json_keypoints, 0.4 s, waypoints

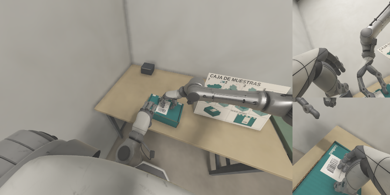R 535 20 874, -9 1 -100, 7 100 1, 34, tips 14 25 134, 25 76 136, 7 75 134, -11 77 131. L 405 86 986, 88 -8 -47, -47 -1 -88, 30, tips 15 -27 134, 25 -74 136, 6 -74 136, -12 -74 132. Base. Camera 125 26 1419, 61 22 -76, 33 -94 0
{"right": {"points": [546.6, 18.8, 993.9, 533.4, -6.9, 874.3, 537.2, 47.3, 874.6], "thumb": [14.4, 25.2, 134.0], "index": [24.9, 76.3, 135.6], "middle": [6.6, 75.2, 133.8], "ring": [-11.1, 76.6, 131.2]}, "left": {"points": [299.5, 96.1, 1042.1, 393.1, 85.9, 963.5, 416.7, 86.3, 1007.6], "thumb": [14.8, -27.5, 134.1], "index": [24.8, -73.6, 135.5], "middle": [6.5, -73.8, 135.5], "ring": [-11.6, -73.9, 131.5]}, "base": [0.0, 0.0, 0.000]}

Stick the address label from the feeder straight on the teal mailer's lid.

{"right": {"points": [536.8, 18.7, 1008.7, 522.6, -8.0, 889.4, 526.6, 46.9, 889.3], "thumb": [14.6, 25.2, 134.1], "index": [24.8, 76.1, 135.6], "middle": [6.5, 76.9, 136.0]}, "left": {"points": [300.5, 95.8, 1041.5, 394.3, 85.9, 963.2, 417.7, 86.2, 1007.1], "thumb": [14.5, -26.9, 134.1], "index": [24.8, -73.7, 135.5], "middle": [6.4, -73.8, 135.6], "ring": [-11.6, -73.2, 131.5]}, "base": [0.1, 0.0, 0.000]}
